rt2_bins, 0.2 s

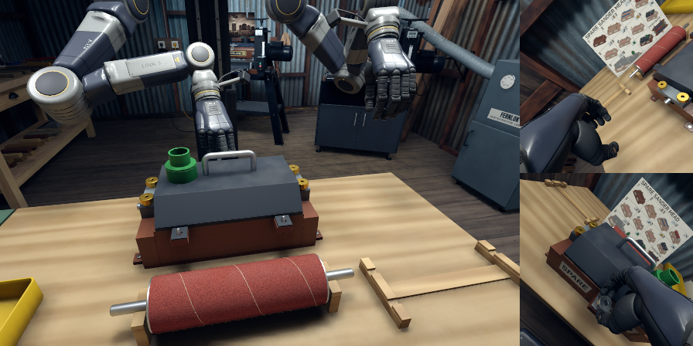R 325 7 108, 0 0 -100, 98 18 0, 25, tips 15 30 124, 24 70 125, 7 70 125, -10 40 66, -21 39 59. L 415 326 237, 0 0 -100, -99 13 0, 37, tips 14 -21 124, 21 -73 125, 4 -73 125, -12 -74 122, -28 -76 109. Base. Camera 931 -14 397, -86 16 -48, 18 98 0

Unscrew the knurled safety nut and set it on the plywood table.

0 128 129 128 127 129 157 236 129 136 125 127 124 127 128 124 126 128 128 127 129 128 125 128 129 128 128 128 128 156 128 128 128 128 128 128 128 128 128 128 128 128 128 128 128 128 128 128
